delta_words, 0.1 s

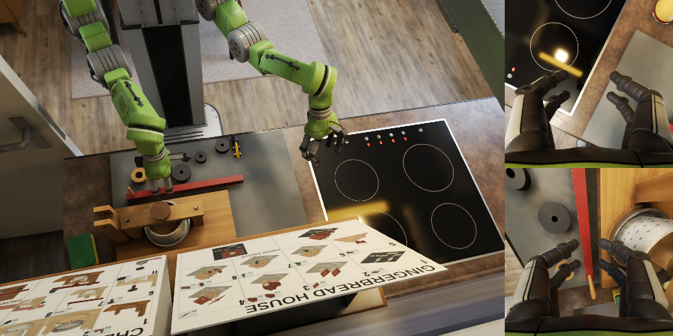R -172 959 361, 3 99 -14, 15 -14 -98, 27, tips 19 -21 147, 18 21 147, -18 21 147, -18 -21 147. L 291 908 449, 26 90 -35, -80 0 -60, 61, tips 18 39 147, 18 -38 147, -18 -39 147, -18 38 147. Base. Camera 1057, 8 91 40, 100 -9 0

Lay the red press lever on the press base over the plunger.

R right 1 down 20 tipaway 1 ccw 3 tipleft 1t500500500i500500500m500500500r500500500 L right 0 close 1t500500500i500500500m500500500r500500500 B500500500
